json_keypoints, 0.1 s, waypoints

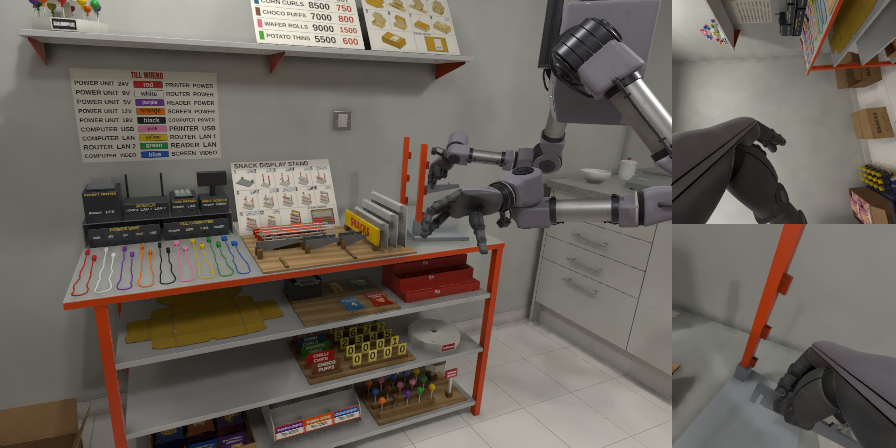R 454 -517 183, 16 7 -98, 48 -88 2, 0, tips 15 41 123, 21 53 125, 5 53 125, -12 43 55, -28 41 50. L 235 436 275, 6 86 -51, -98 -6 -21, 96, tips 15 12 123, 26 -105 124, 5 -106 125, -16 -106 122, -40 -102 103. Base. Camera 139 1293 555, 36 -88 -29, -92 -39 2
{"right": {"points": [434.5, -525.2, 300.9, 449.2, -507.8, 182.7, 458.9, -525.3, 183.0], "thumb": [15.0, 41.0, 123.1], "index": [21.0, 53.5, 125.2], "middle": [5.0, 52.5, 125.0], "ring": [-11.8, 42.9, 55.3], "little": [-27.8, 40.5, 50.3]}, "left": {"points": [228.2, 332.8, 336.6, 178.3, 431.9, 262.7, 291.4, 439.3, 287.4], "thumb": [15.1, 12.0, 123.1], "index": [25.9, -105.4, 124.4], "middle": [5.0, -106.2, 125.3], "ring": [-16.1, -106.3, 121.7], "little": [-39.7, -102.0, 103.2]}, "base": [0.0, 0.0, 0.000]}

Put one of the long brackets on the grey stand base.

{"right": {"points": [478.7, -568.4, 290.1, 498.7, -557.7, 171.9, 508.7, -574.9, 173.7], "thumb": [22.0, 80.2, 98.9], "index": [19.0, 28.6, 111.2], "middle": [5.0, 31.8, 111.5], "ring": [-11.6, 42.5, 55.6], "little": [-27.5, 40.1, 50.7]}, "left": {"points": [227.4, 333.5, 337.7, 177.7, 432.3, 263.1, 290.9, 439.6, 287.7]}, "base": [0.1, 0.3, 0.000]}
